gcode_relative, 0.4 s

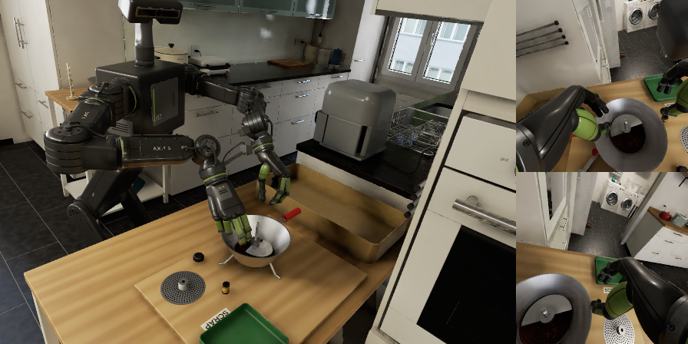R 542 -355 1000, 23 15 -96, 67 -74 4, 44, tips 15 18 124, 24 76 125, 6 76 125, -10 41 66, -21 39 60. L 568 -206 1024, -3 -38 -92, -99 15 -3, 16, tips 15 -31 125, 24 -62 125, 6 -63 125, -10 -40 64, -21 -39 57. Base. Camera 766 -1016 1527, -25 86 -45, 94 33 10

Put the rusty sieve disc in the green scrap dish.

T1 G91 G1 X-1.2 Y-1.7 Z-0.3 A-0.1 B0.2 C0.0 S43.8
T2 G91 G1 X-1.4 Y-1.7 Z0.8 A0.0 B0.0 C0.0 S17.0
T2 M100 (ring) 0.1 0.1 1.5
T2 M100 (little) -0.3 0.1 1.7
